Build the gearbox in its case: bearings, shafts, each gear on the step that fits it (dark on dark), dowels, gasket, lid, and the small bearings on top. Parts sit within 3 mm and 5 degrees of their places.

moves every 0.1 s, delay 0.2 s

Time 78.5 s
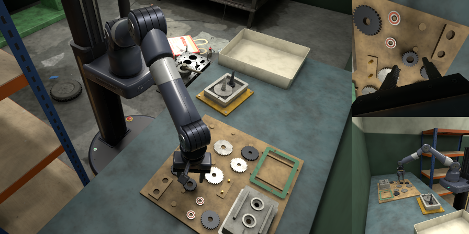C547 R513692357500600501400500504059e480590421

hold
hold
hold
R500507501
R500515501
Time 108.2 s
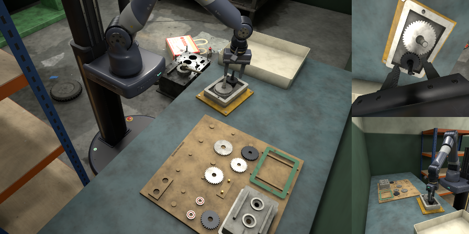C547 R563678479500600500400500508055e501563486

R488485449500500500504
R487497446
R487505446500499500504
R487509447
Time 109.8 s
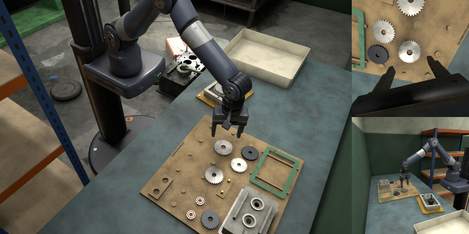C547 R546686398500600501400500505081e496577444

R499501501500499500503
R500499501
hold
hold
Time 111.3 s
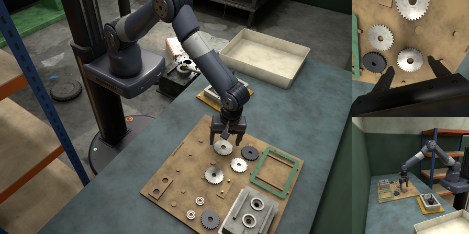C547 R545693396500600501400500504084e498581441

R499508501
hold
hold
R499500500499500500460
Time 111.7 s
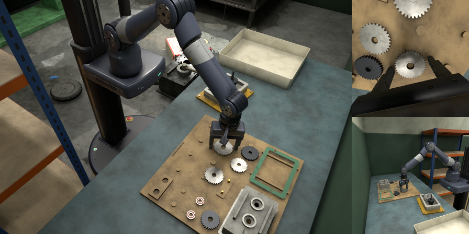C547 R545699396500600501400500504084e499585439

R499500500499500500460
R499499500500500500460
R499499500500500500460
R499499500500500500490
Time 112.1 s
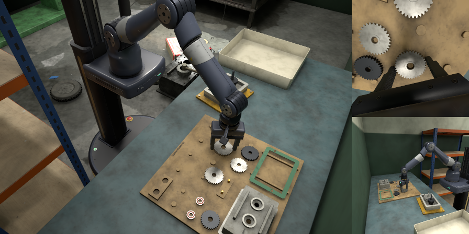C547 R545700396500600500400500504069e499585439

R499499501500500500490
R499499501500500500490
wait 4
R500486502
R500472506500501500500
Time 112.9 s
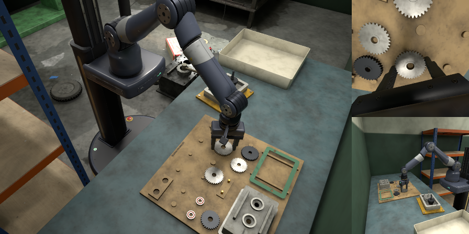C547 R545700396500600500400500504069e499585439

R501461517
R502460530
R504462539
R504467545500501500500
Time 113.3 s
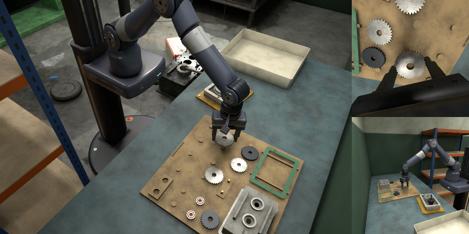C547 R546686403500600500400500505069e496575447

R505473548
R505475550
R505477550
R504478550
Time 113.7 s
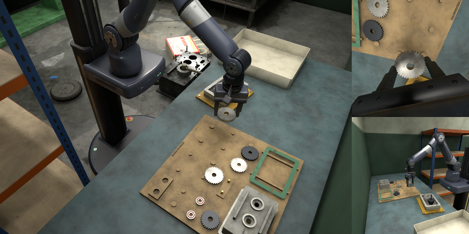C547 R548675421500600500400500506069e493566457

R505478550500501500500
R505478551
R505481551
R505485552501501500500
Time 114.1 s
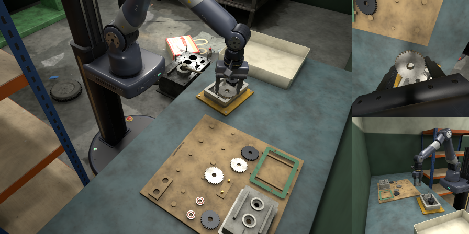C547 R550666442500600499400500507069e489558470

R505494551
R505504547
R503515531500500500500
R500520513
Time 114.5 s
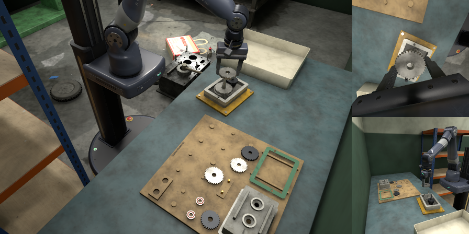C547 R552662464499600499400499508069e486554480

R499514502
R499504500
hold
hold
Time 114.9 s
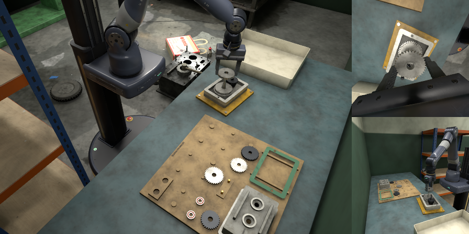C547 R553669470499600499400499508069e489556483

hold
hold
R499499499
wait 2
R499498499
hold
R499500500
R499507500
R498515500
R498520500
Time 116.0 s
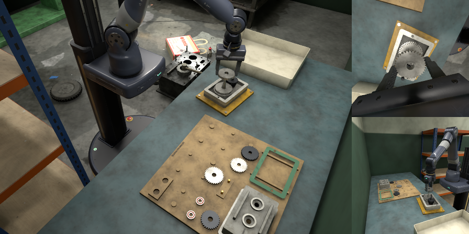C547 R553669470499600499400499508069e490556483

R499521500
R499520500
R499517499
R499512499
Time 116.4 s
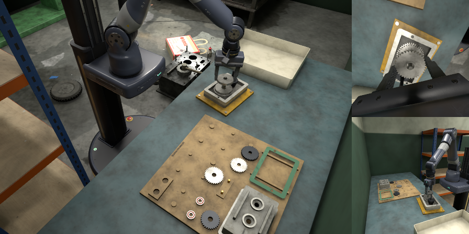C547 R553677470499600499400499508069e494559482

R499508500
R499506500
R499506500
hold
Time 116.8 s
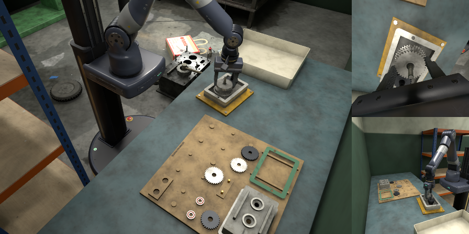C547 R553684470499600499400499508069e499562481

hold
hold
R499499499500500499510
R499500499500500499506
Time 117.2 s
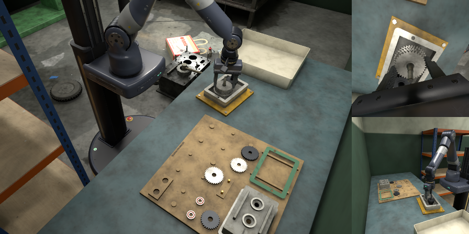C547 R553686470499600499400499508069e499563481

R499499500
hold
R499494499
R498484496499499500500
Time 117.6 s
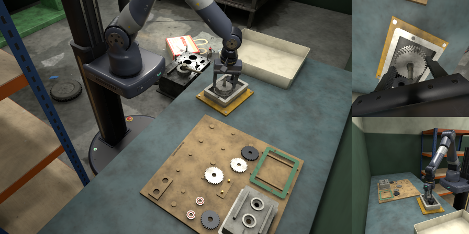C547 R553686470500600499400500508075e499563481

R496478485498496500500
R492480467497493500500
R489487452497492501500
R489493447496491500500
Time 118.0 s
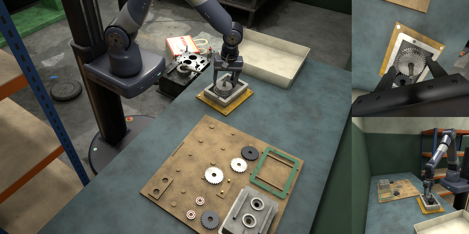C547 R552678463500600497400500502075e494559479

R489498445496490500500
R488501445496490500500
R489502446495491500500
R489502446495491499500
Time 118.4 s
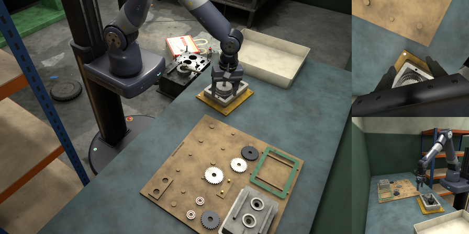C547 R547677439501600492401500488075e492560470

R489503445495491499500
R489503445495491499500
R489503446496490499497
R489502447496490499500
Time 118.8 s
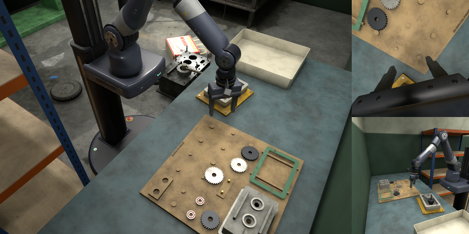C547 R544678419503599486403500476075e490562462

R489502445495491498500
R489502446495491498500
R489503446496491498500
R490502447496491498500
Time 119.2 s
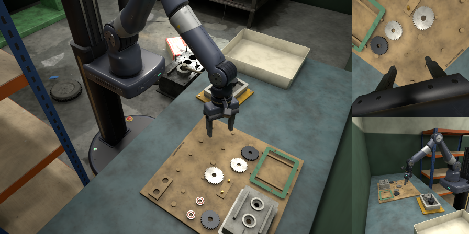C547 R539679395508598481407500462072e489566451

R490502447496490498500
R490502446496490498500
R490502447496491498500
R490503447496491497500
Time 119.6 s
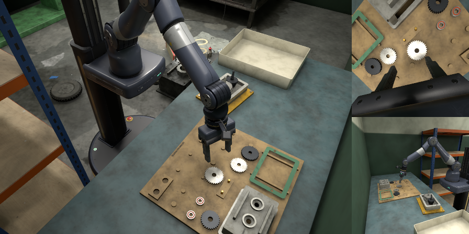C547 R535681369514597478415500447072e485575437

R490503448496491497497
R490504447496491497500
R490507449496491497500
R490511450496491497500
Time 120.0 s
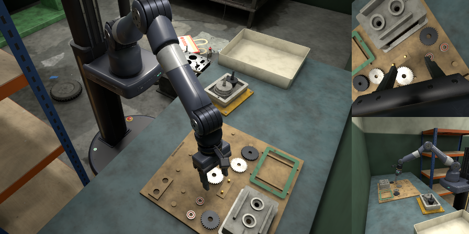C547 R532682348520595476422501438069e483583427

R492515458496492497500
R495519473497493498500
R498515487498496499500
R499507496
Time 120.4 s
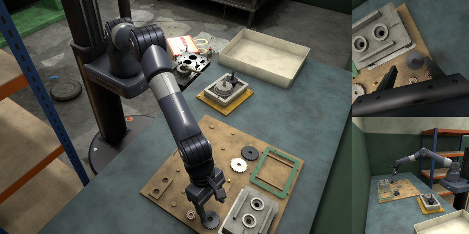C547 R528689328528593475431500427069e479603414

hold
hold
hold
hold
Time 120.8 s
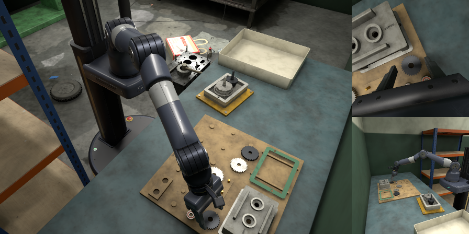C547 R528691327528592474432500426069e479605413

hold
R500498502
hold
R500499501
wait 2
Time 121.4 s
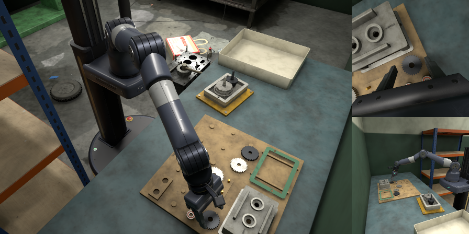C547 R528691327528592474432500427069e479605413

R500507501
R500515501
R500518501
R499515501
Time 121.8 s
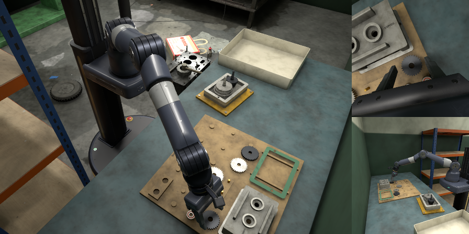C547 R528694327528592474432500427069e479606413

R499508501
R499502501
hold
R500499501500500500460
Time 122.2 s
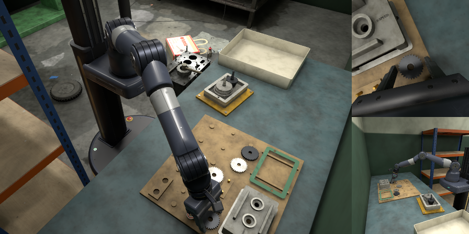C547 R528699327528592474432500427069e480609412

R500499501500500500460
R499499501500500500460
R499499501500500500460
R499499501500500500490
R500499501500500500490
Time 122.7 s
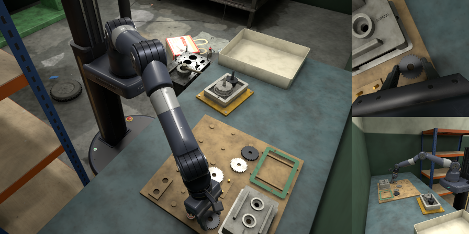C547 R528699327528592474432500427054e480609412

R500499501500500499490
hold
hold
hold
hold
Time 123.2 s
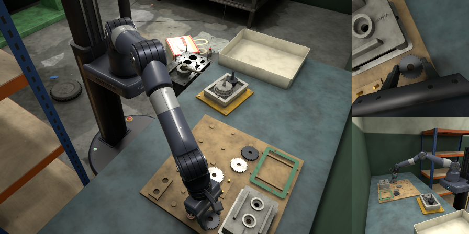C547 R528699327529592474432501426054e480609412

R500486503
R501472508
R505463522
R508465537
R511471546
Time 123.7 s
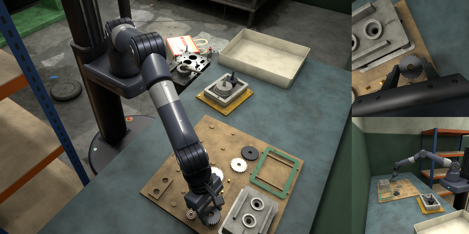C547 R529692329529592474432501427054e479604414

R511479550
R512485553
R513487555
R513489555500501501500
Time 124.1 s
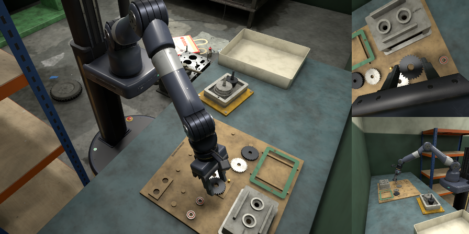C547 R533681349529592474432500427053e481584425

R512489554
R512489554
R512490554
R513490556
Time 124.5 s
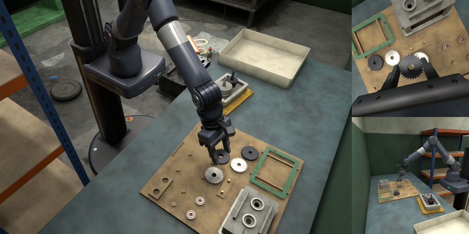C547 R539677373528592473431499427053e482571439

R513490555
R512490554
R512490553
R512490554500501499500
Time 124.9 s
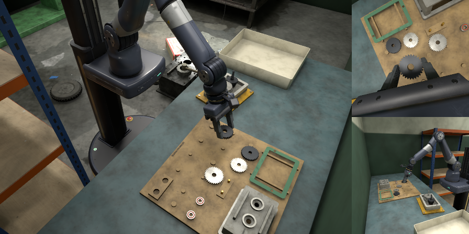C547 R545673396528592473431499427053e483562453

R513490555
R513490555
R512490554
R512490554
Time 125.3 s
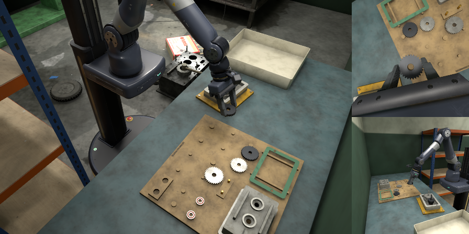C547 R551669423528592472431499428053e483555469

R512490555
R513490554
R512491553501501500500
R512491553
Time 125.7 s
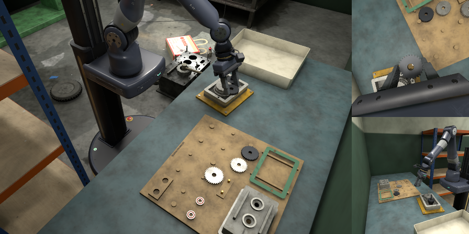C547 R555665443528592472431499428053e482552478

R513493554500500500500
R513498554
R511504550
R508512534
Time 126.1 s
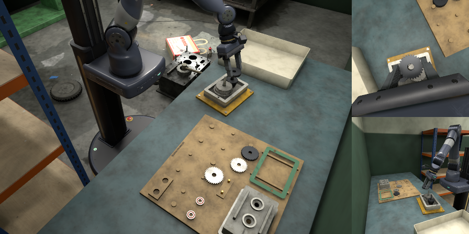C547 R561662467528592472430499429053e482551488

R504517519
R500512506
R499504501
hold
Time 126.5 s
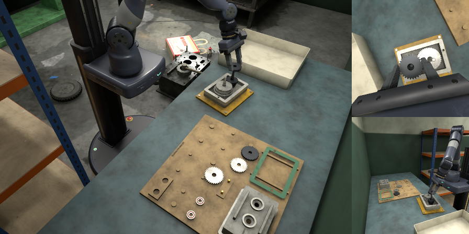C547 R564668480527592472430499429053e487554494

R499499499
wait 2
R499499498
R498499498
hold
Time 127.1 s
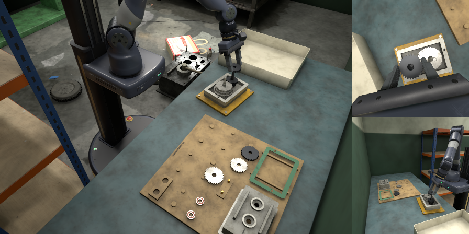C547 R564668480528592472430499428053e488554494

R499498499
hold
hold
R499509500
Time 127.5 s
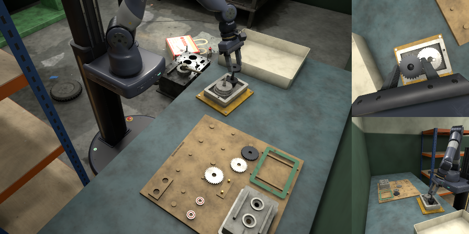C547 R564668479528592472430499428053e488554494

R499518500
R499523500
R499521499
R499516499
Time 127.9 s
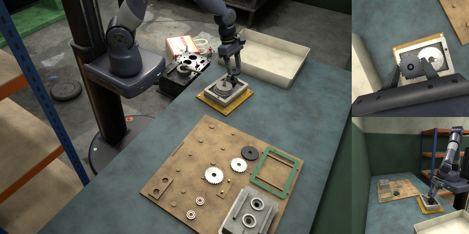C547 R564673479527592472430499428053e491556494

R499510500
R499508500
R499507499
hold
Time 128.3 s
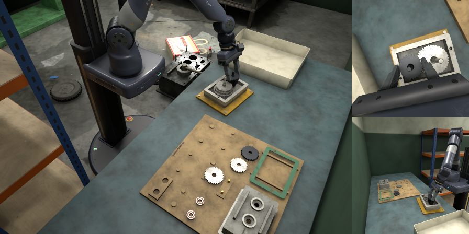C547 R564680479527592472430499428053e496559494

hold
hold
R499499499500501499510
R499499499500501499508
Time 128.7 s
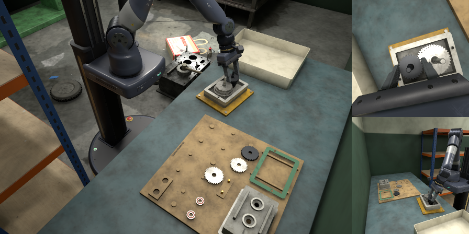C547 R564682479528592472430499428053e497560494

R499500500499500500500
R499500500
R499494500
R498482500501500500500
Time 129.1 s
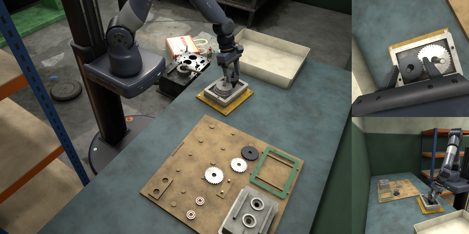C547 R564682479528592471430499429061e497560494

R498469497502500501500
R497458492503500502500
R494462481503500503500
R489477465503499504500
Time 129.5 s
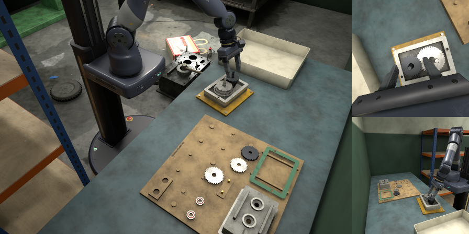C547 R564673478527592473430500429061e493557493

R486494453503499504503
R485503449503500503500
R485508449503500503500
R486510449503500504500
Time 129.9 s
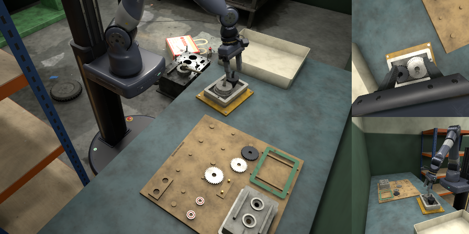C547 R560665463522595478431499428064e485553487

R486510449503500503503
R485510449503499503500
R485509448503499503500
R485509450503500504500
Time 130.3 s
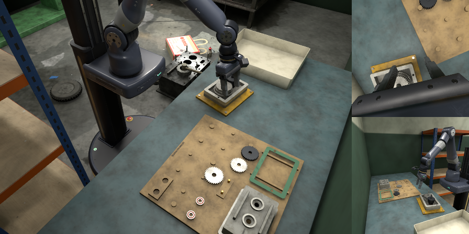C547 R554669441518597483431500428067e486555476

R485509450503500504503
R486509450503500503500
R485509448503500503500
R485509450502500503500
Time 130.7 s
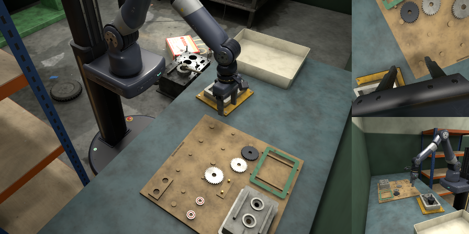C547 R548674419512599488431500427070e488560464

R485510450502500503503
R485510450503500503500
R485510449503499504500
R486511450503499504500
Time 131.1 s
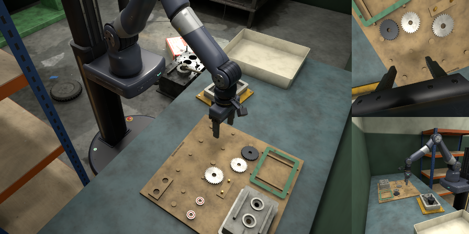C547 R541679394507600494431501427073e489570446

R486514450503500503503
R486518452502500503500
R488521462502500503500
R492522477501500502500
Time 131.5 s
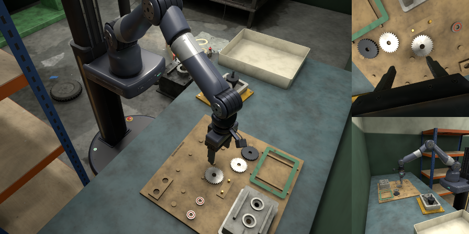C547 R536684375503600499432501427076e490580435

R496517489500500501500
R498507496
R500500499500500500500
R500499501
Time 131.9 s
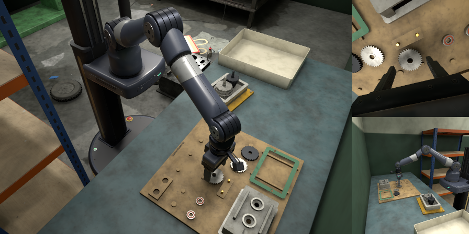C547 R534692366500600500432500427076e491593426

hold
hold
hold
R500499502
hold
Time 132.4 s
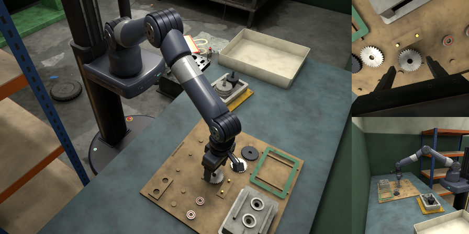C547 R534692366500600501432500427076e491593426

hold
hold
R499507501
R499515501
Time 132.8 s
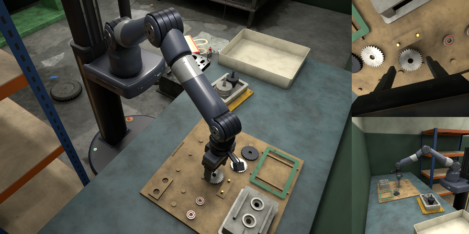C547 R534692366500600501432500427076e491593426

R499518501
R499514500
R499509500
hold
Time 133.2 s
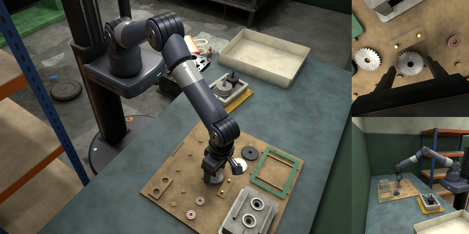C547 R534698366500600501432500427076e492595425

hold
R500498501500500500460
R500499501500500500460
R499499501500500500460
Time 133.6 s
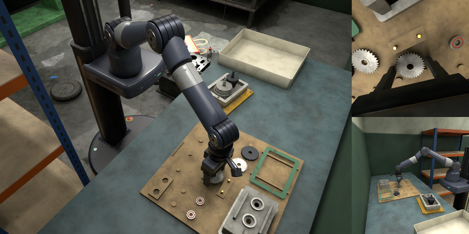C547 R534700366500600501432500427075e492597424

R499499501500500500460
R499499501500500500490
R499499500500500500490
R499499500500500500490
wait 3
